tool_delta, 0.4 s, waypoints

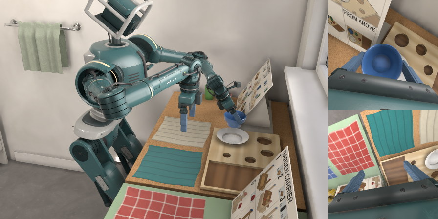R 88 589 1091, 0 100 0, 31 0 95, 110. L 342 746 1427, 55 83 6, 9 1 -100, 101. Base. Camera 1616, 0 45 90, 100 0 0

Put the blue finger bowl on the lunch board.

R500500500500500500500 L515583519506501490490 B500500500
